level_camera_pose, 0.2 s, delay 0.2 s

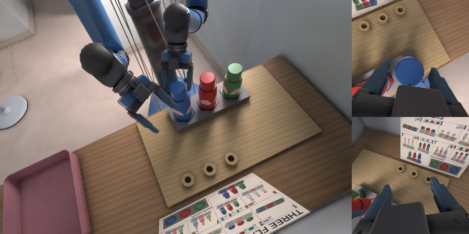R -111 468 232, 58 71 -40, -56 0 -83, 80. L -82 560 402, -12 86 -49, -97 0 24, 80. Base. Camera 829, -14 89 43, 99 15 0
R472617308558571460444500417080 L479640350488586451403500524080 B500500500

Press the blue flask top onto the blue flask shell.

L479618350484575436403500524080
